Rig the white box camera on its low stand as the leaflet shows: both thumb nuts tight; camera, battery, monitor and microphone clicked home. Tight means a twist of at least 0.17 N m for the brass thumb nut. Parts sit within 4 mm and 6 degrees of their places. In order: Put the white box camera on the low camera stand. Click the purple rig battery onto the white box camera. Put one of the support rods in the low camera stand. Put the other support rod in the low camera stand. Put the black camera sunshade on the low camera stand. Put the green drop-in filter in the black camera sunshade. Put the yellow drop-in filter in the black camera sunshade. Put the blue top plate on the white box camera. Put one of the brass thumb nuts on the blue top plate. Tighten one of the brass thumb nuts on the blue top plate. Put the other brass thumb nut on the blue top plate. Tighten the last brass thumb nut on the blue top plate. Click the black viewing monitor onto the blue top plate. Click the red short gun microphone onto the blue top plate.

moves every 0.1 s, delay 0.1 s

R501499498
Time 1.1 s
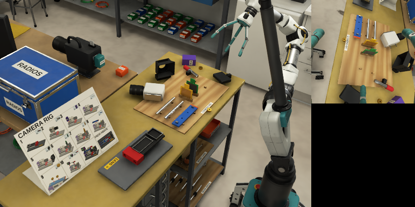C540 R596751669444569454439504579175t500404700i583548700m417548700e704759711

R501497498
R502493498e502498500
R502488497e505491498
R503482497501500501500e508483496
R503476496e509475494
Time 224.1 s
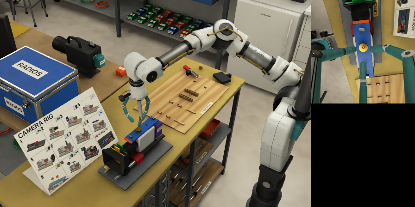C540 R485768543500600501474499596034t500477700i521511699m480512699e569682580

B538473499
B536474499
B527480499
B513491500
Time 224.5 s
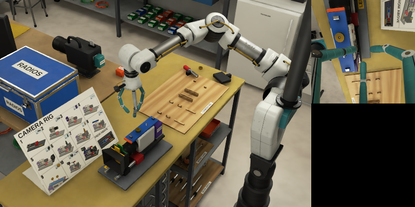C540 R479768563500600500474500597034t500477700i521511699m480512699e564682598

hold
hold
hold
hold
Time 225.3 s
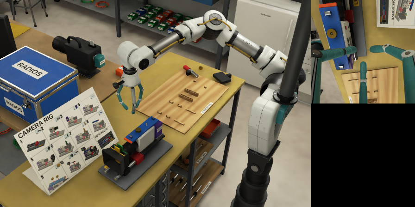C540 R478768564500600500474500597034t500477700i521511699m480512699e563682598

hold
hold
R504501504500501502500
R510503512501503505500
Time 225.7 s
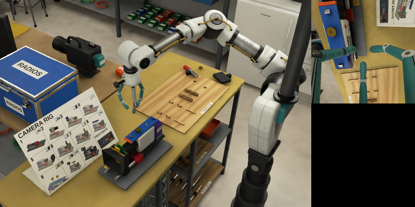C540 R478768564500600500474500597034t500477700i521511699m480512699e563682598

R519506527501506511500
R528509539502509516500e546475549
R536512550502511521500e560471556
R542515557503512523500e567471554
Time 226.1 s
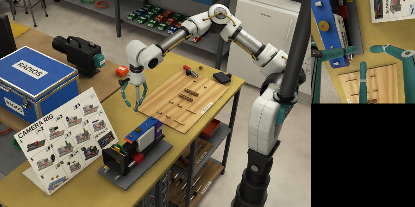C540 R483770573488599502481495598034t500477700i521511699m480512699e575675611

R544517559503513524500
R546518558503513523500e568494554
R545519556503512521500e566521563
R544519555503513519500e565549571
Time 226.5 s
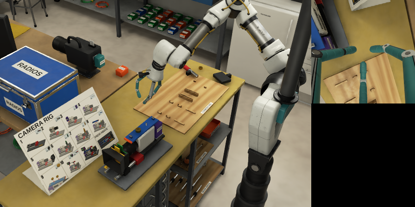C540 R494775593464593510497488599034t500477700i521511699m480512699e597671629

R542519555504513517500e563569570
R539517557504514514500e562578562
R538515557503514510500e560578549
R537514559502515506500e559575538
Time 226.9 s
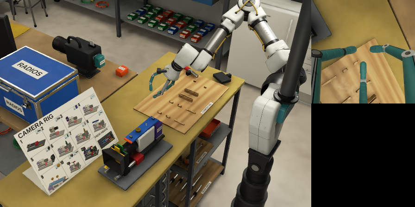C540 R506781612450585519513486598034t500477700i521511699m480512699e616693649

R537515560502515502500e556561527
R537516561501515501500e555545518
R537516561501515500500e552528511
R537515560501515500500
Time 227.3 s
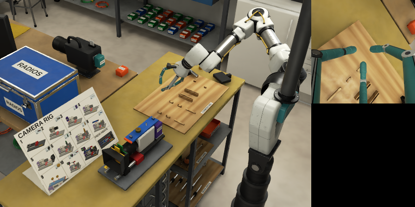C540 R518786631451583527529486595034t500477700i521511699m480512699e633709656

R537515560501515500500
R537516560501515500500
R537516560501515500500
R537516560501514501500
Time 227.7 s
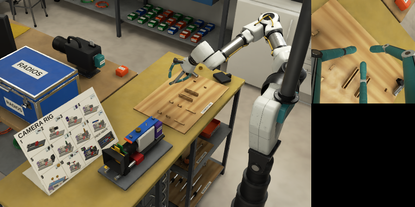C540 R529791651456583535544486589034t500477700i521511699m480512699e647715657

R537516560501514501500
R537515560500514500500
R536515560498514498500
R535514561495514496500t500499500
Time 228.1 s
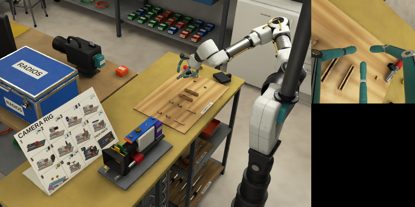C540 R541796671461583541557486581034t500477700i521511699m480512699e658720657

R535514562491515494500
R536513564488515492500e507497499
R536513565484514490500e497493501
R535512566482514489500e486492502
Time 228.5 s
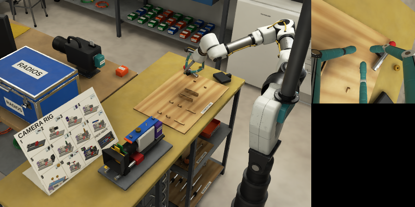C540 R553802691474589538568489573035t500476700i521511699m480512699e662719656

R534513566479514489500e473493504
R534513565478514489500e461495505
R533511561479513490500
R530510556480512491500
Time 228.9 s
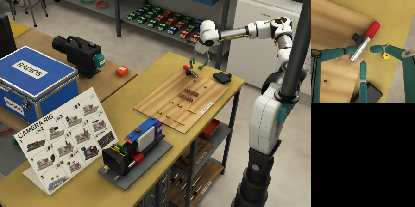C540 R565807712490598519577496563035t500476700i521511699m480512699e652717657

R524508544484510492500
R518505532488507494500
R511502517
R506499507
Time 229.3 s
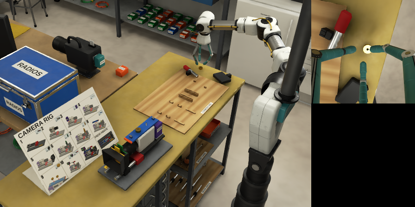C540 R573811725499600502583500556035t500476700i521511699m480512699e637720658

hold
hold
hold
hold
hold
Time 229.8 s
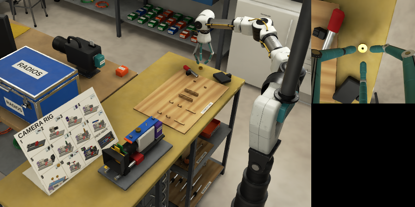C540 R574811726500600501583500555035t500476700i521511699m480512699e635720658

hold
R501497498
R501497497
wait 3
R500502498
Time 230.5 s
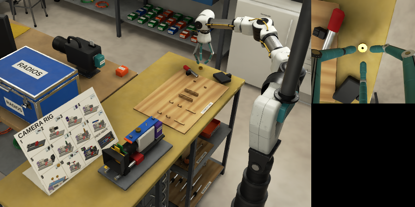C540 R574811726500600501583499555035t500476700i521511699m480512699e636720658

R500507498499501500500
R499514498
R499520498
R500523498
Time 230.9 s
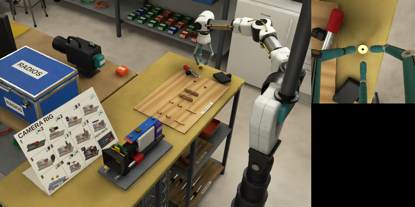C540 R573814726500600500584500554035t500476700i521511699m480512699e634722657

R500522498
R500517498
R500512498
hold
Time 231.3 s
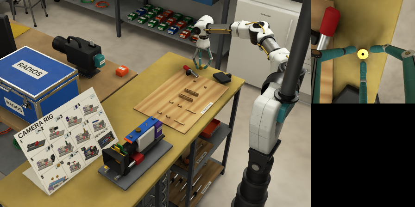C540 R573821726500600500584500554035t500476700i521511699m480512699e632725657

hold
hold
Rt500503500i498499500m502499500
Rt500505500i496498500m504498500
Rt500505500i496498500m504498500
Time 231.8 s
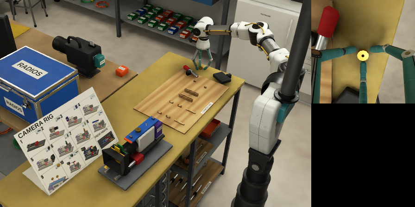C540 R573822726500600500584500554032t500478700i520511699m481512699e632725657

Rt500505500i496498500m504498500
Rt500504500i496498500m503498500
Rt500501500i499500500m500499500
Rt500505498i494497498m506496498
